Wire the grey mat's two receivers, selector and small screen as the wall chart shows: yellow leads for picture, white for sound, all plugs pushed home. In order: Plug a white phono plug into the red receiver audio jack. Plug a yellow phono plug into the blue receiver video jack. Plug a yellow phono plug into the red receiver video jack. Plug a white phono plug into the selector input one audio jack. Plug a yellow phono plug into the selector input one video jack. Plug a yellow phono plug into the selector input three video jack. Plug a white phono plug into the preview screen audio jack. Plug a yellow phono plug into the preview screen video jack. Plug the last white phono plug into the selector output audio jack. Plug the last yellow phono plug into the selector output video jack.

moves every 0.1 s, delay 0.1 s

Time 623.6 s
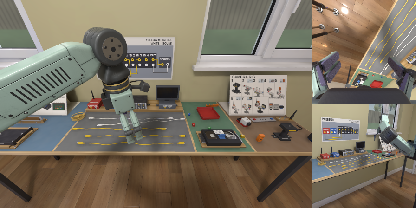C532 R475570327507599511457493590120e413544260 E486532

hold
E509506
E530519
E552532
E559536
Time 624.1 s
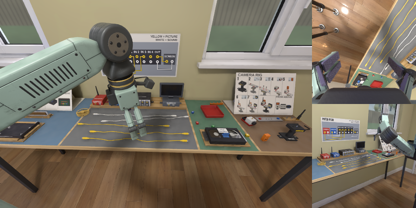C535 R481570328508599511462493592120e415543265 E489534

E545527
hold
hold
hold
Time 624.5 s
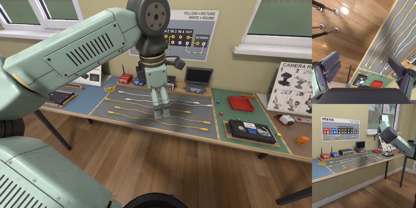C541 R499567330509599509480493598120e423541280 E500541

hold
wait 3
B503503498
B509509494
B516516489
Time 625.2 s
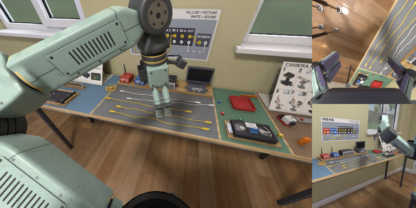C541 R500567330509599509480493598120e423541280 E500541

B522522485
B528528482
B532532478
B537536475
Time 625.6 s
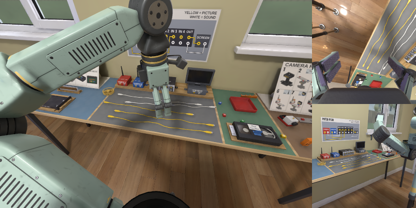C541 R500567330509599509480493598120e424541278 E500541

B539539474
B541541472
B542541472
B543541471
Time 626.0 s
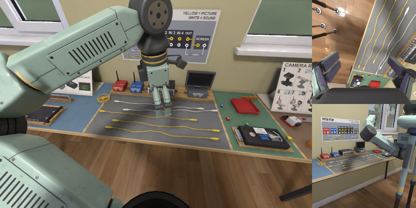C541 R500567330509599509480493598120e425541278 E500541

B541540473
B537537475
B533533477
B530530479
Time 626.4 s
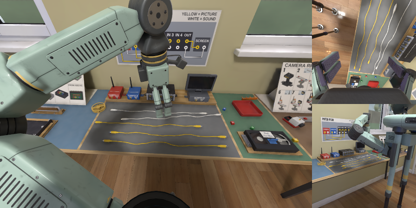C541 R500567330509599509480493598120e424541278 E500541

B524524484
B518518488
B511512492
B505505496
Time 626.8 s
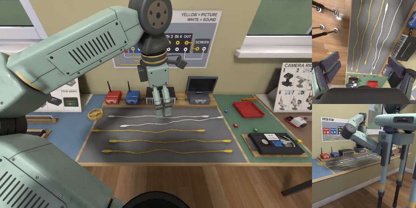C541 R500567330510599509480493598120e424541280 E500541

hold
hold
hold
hold
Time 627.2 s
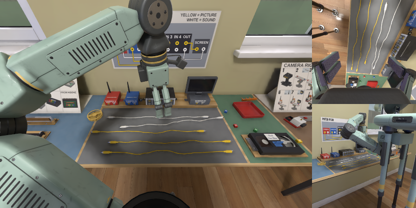C541 R500567330509599509480493598120e423541281 E500541

hold
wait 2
R501500500500499499500
R504501499499498497500
R508502499498497494500e499500497
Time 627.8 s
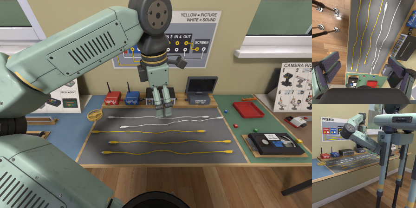C541 R500567330510599509479493598120e423541280 E500541

R511502499497496492500e498499495
R514502498496494490500e498499494
R518501498495492487500e497501494
R520500499494490484500e496502492
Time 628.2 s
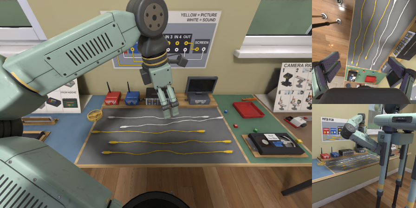C541 R506568330522597506472501596120e423541279 E500541

R523498500493489482500e495502490
R525495501492486480500e495502489
R526491503490484478500e494502488
R526486505489481475500e493503486
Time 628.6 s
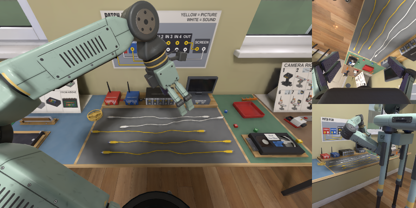C541 R515566330545589502458520588120e421541275 E500541

R525481509487478473500e493504485
R524476513484477471500e493505485
R522470515481475468500e493506485
R520461516477474464500e491509484
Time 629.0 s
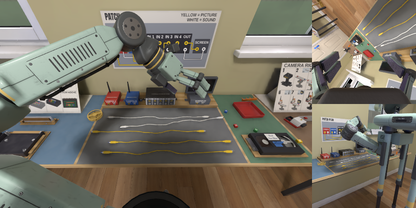C541 R525560333571570503448550569120e419541270 E500541

R516454514473474461500e490513484
R511449515468475459500e489517485
R503449516464477458500e489520487
R493451520461478457500e489521487
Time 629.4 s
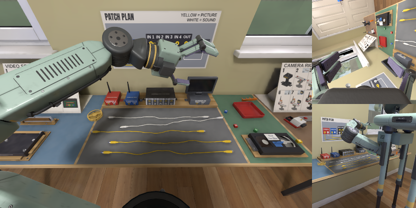C541 R532539340596523518474595517120e416545264 E500541

R482458525457479456500e489522486
R472470529455481457500e491522487
R464484534452481457500
R458500535450481458500
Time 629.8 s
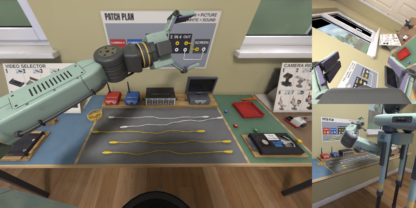C541 R524524351588485544535583458120e412552258 E500541

R454517534449481459500
R452535532449481462500
R452551527450479466500e496515485
R450563520451476470500e498512486
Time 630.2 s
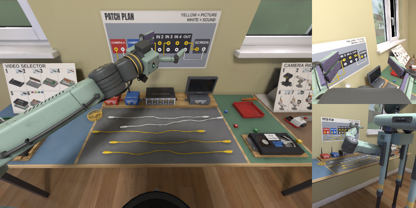C541 R505533365562487578579508439120e409560252 E500541

R450570510453475475500e498507483
R451572499456475480500e501499483
R455574487457474483500e500498484
R460572475459475486500e501496485
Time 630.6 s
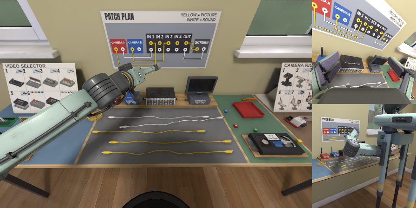C541 R484562368533528590585450484120e408565245 E500541

R464569464461475488500e502495486
R468563455463476490500e502496486
R474556449464478492500e502495488
R477548448466480495500e502494493
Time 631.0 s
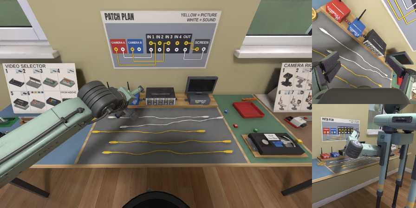C541 R470590352513569571570443543120e408565238 E500541

R480540451469485501500e501494500
R482528467475496509500e500493514
R486516491482509515500e499490528
R490505514491517516500e500490535
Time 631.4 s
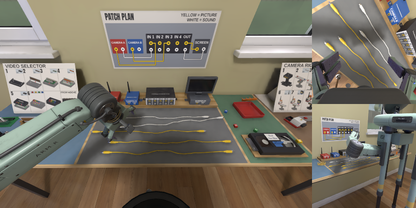C541 R462605334500592540564469571120e409564237 E500541

R494498525497520515500e501492534
R497496526499519514500e501494530
R499496524500516512500
R499497521501513510500
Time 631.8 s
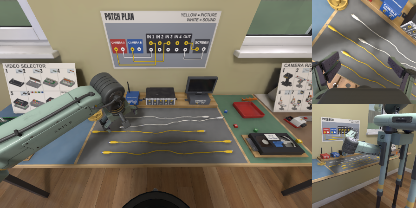C541 R460605344491593536585488552120e409561250 E500541

R499497516501511508500
R500498512501508506500
R500498509500506505500
R500499505
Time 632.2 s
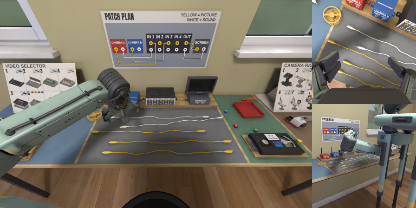C541 R459604350487591538592497539120e410559257 E500541

R500499502500501501500
hold
R500500500
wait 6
R498502502500498499460
R495503505500494497460
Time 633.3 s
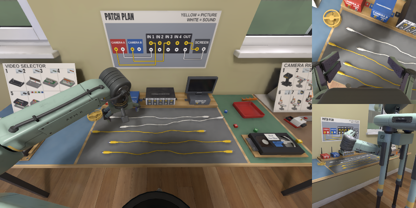C541 R459603351486591539593499537120e410558258 E500541

R491505509499489495460
R487507513498485493460
R485509515498483492460
R484509515498482492460
